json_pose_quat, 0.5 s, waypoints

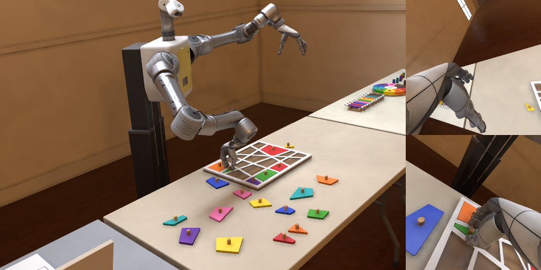R 368 -215 41, 0 0 -100, -78 62 0, 24, tips 15 31 134, 25 71 136, 7 71 135, -11 44 71. L 625 264 476, 0 0 -100, -100 0 0, 104, tips 9 10 133, 25 -112 135, 7 -113 135, -11 -113 131. Base. Camera 740 -1994 892, -25 90 -35, 97 24 -7
{"right": {"position": [0.368, -0.215, 0.041], "rotation": [0.001, 0.434, -0.901, 0.000], "gripper": 0.024, "thumb": [0.015, 0.031, 0.134], "index": [0.025, 0.071, 0.136], "middle": [0.007, 0.071, 0.135], "ring": [-0.011, 0.044, 0.071]}, "left": {"position": [0.625, 0.264, 0.476], "rotation": [0.001, 0.707, -0.707, -0.001], "gripper": 0.104, "thumb": [0.009, 0.010, 0.133], "index": [0.025, -0.112, 0.135], "middle": [0.007, -0.113, 0.135], "ring": [-0.011, -0.113, 0.131]}, "base": [0.000, 0.000, 0.000]}

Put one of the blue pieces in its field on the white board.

{"right": {"position": [0.352, -0.259, 0.079], "thumb": [0.015, 0.030, 0.134]}, "left": {"rotation": [0.000, 0.707, -0.707, 0.000]}}
